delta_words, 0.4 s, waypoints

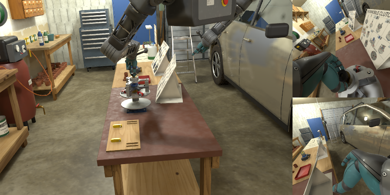R 326 388 1912, -56 73 38, 56 -1 83, 44, tips 15 6 125, 15 87 126, 7 44 74, -10 41 66. L -110 458 1706, 0 100 0, 27 0 -96, 41, tips 14 -19 124, 24 -74 125, 6 -75 125, -10 -40 66. Base. Camera 704, -2 34 94, 100 6 0

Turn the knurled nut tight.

R tipaway 0 open 1t500500500i500500500m500500500r499500499 L right 0 ccw 1 close 12t501494500i500507500m500509500r500500499 B500500500
